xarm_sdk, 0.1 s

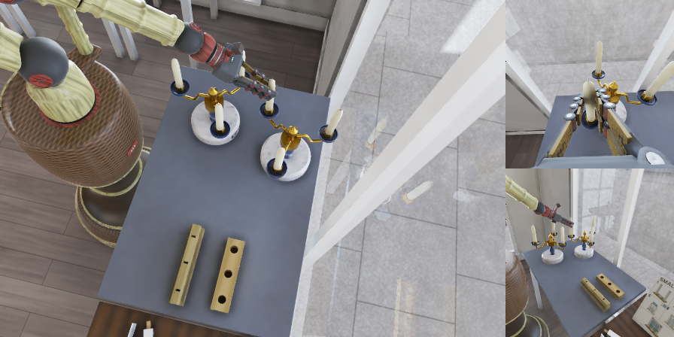R 591 246 275, 83 15 -53, 17 -98 0, 21. Camera 762 -411 1247, -11 38 -92, 92 39 5
arm.set_servo_cartesian([590.5, 246.4, 275.2, -179.6, -57.8, 9.7])
arm.set_gripper_position(136)

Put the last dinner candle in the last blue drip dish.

arm.set_servo_cartesian([586.6, 246.4, 251.5, -181.8, -57.8, 11.5])
arm.set_gripper_position(75)
